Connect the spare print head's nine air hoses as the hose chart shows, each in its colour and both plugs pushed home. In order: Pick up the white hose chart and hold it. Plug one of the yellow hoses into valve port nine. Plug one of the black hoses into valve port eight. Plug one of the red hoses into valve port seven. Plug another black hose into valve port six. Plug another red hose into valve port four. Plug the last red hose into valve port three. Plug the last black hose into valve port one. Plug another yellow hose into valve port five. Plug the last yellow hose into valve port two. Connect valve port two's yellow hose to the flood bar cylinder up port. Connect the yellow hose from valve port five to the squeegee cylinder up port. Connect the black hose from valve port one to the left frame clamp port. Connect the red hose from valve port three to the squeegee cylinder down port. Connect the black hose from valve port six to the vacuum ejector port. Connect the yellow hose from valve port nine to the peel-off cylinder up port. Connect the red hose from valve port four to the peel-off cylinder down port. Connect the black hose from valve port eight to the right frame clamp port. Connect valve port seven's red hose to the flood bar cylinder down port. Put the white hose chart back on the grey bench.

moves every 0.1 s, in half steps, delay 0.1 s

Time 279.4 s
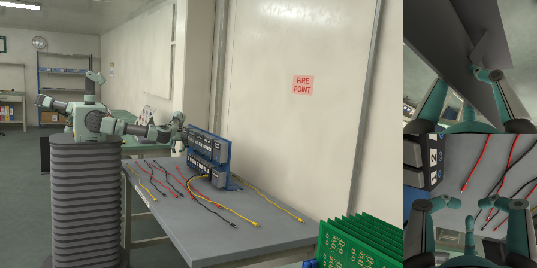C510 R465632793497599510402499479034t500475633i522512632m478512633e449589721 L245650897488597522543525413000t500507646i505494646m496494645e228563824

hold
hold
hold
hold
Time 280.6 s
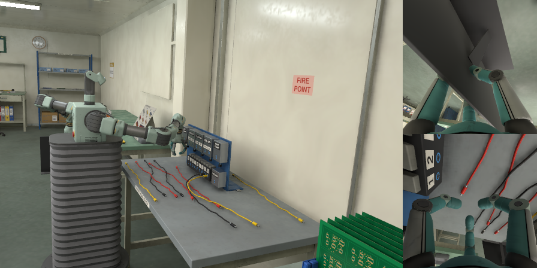C510 R465638793497599511402500478034t500475633i522512632m478512633e449594720 L245650897488597522543525413000t500507646i505494646m496494645e228563824

R505606494503498499500
R502592495
R500572496
R502552496
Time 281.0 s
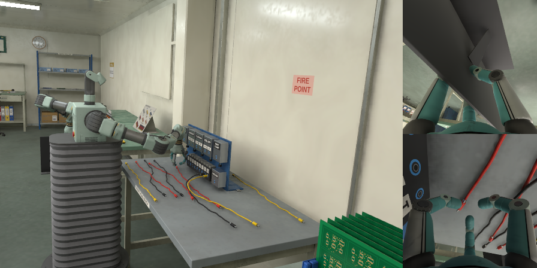C510 R466656793497599512403500477034t500475633i522512632m478512633e445606719 L245650897488597522543525413000t500507646i505494646m496494645e228563824

R500538496
R500522496
hold
R499508497i501501503
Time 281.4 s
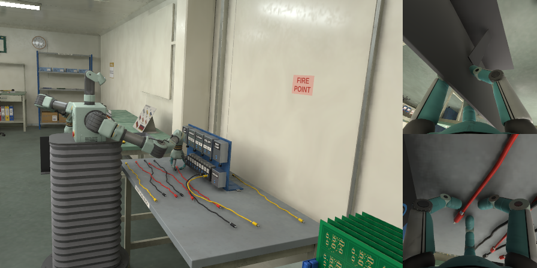C510 R467663793498599512403501477033t500475633i521512630m478512633e444611719 L245650897488597522543525413000t500507646i505494646m496494645e228563824

Rt500503500i498499503m504498500
hold
Rt500504500m504498500
Rt500504500i498499502m504498500
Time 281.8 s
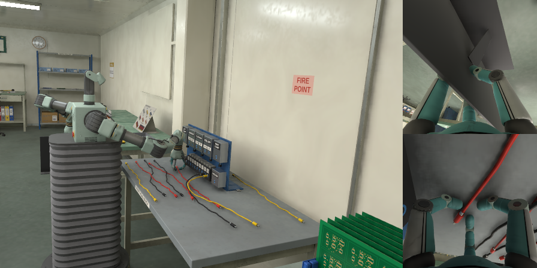C510 R467663792498599512403501477028t500477632i518511630m481511633e444611720 L245650897488597522543525413000t500507646i505494646m496494645e228563824

Ri498499502m504498500
Rt500503500m504498500
Rt500503501i499499503m504497500
Rt500503501i499499503m504497500
